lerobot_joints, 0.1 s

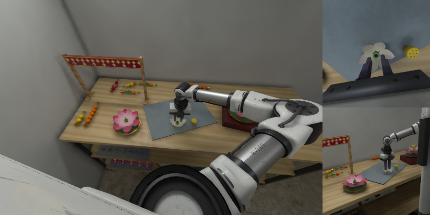R joints 47 100 -109 115 -89 69 -128, 674 55 53, 0 0 -100, 25 -97 0, 26. Torso joints 633. Base. Camera 244 23 661, 61 19 -77, 30 -95 0
{"j1.pos": 47.3, "j2.pos": 99.9, "j3.pos": -108.5, "j4.pos": 115.4, "j5.pos": -88.8, "j6.pos": 69.0, "j7.pos": -128.1, "grip.pos": 24, "t1.pos": 633.3, "forward.pos": 0.0, "left.pos": 0.0, "turn_left.pos": 0.0}

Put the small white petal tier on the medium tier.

{"j1.pos": 46.7, "j2.pos": 98.6, "j3.pos": -110.2, "j4.pos": 114.8, "j5.pos": -90.5, "j6.pos": 67.9, "j7.pos": -127.9, "grip.pos": 24, "t1.pos": 633.4, "forward.pos": 0.0, "left.pos": 0.0, "turn_left.pos": 0.0}
